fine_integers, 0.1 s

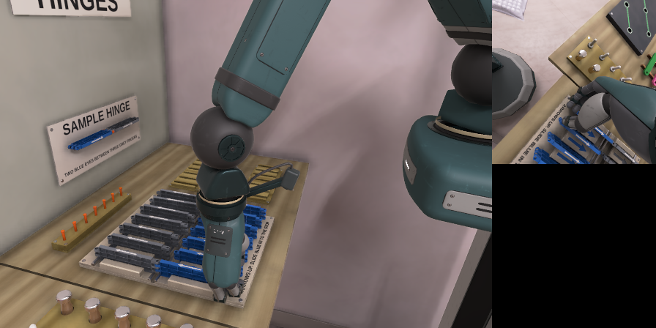R 371 276 46, 8 -60 -80, -11 79 -60, 17, tips 15 31 124, 24 63 125, 6 63 125. Base. Camera 215 647 414, 34 -85 -41, -92 -39 4
37110,27646,4630,-1933,29345,-9845,1691,1517,3085,12434,2350,6287,12521,626,6266,12480,0,0,0

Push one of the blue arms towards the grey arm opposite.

37322,27713,4604,-1916,29341,-9808,1735,1513,3039,12390,2348,6294,12520,626,6266,12580,19,0,-1
